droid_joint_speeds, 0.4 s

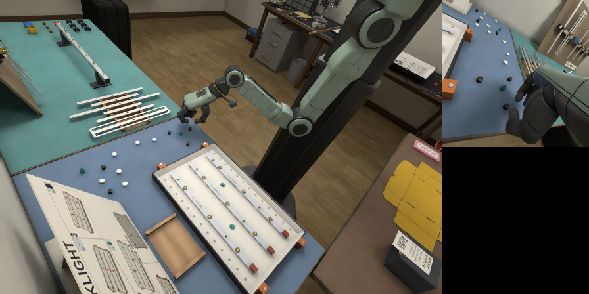R joints 56 -1 117 13 -79 -18, 397 -359 827, 4 -3 -100, 80 -59 5, 9, tips 22 37 129, 24 76 131, 8 53 90, -13 48 80. Torso joints 623. Base. Camera 975 104 1469, -63 -32 -70, -63 74 23

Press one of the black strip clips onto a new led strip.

[-0.05, -0.01, -0.05, -0.03, 0.07, 0.03, 0.93, 0.000, 0.000, 0.000, 0.000, 0.000, 0.000, 0.000, 0.000, 0.000, 0.000, 0.000, 0.000, 0.000, 0.000, 0.000, 0.000]
